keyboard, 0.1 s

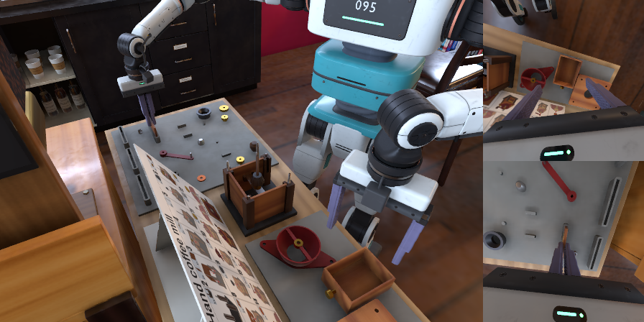R -326 609 903, 0 100 0, -89 0 -45, 5. L 209 498 345, 0 100 0, 78 0 -62, 113. Base. Camera 1455, -2 66 75, 100 3 0

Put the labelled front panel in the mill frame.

R> d3 r12 s2 x5
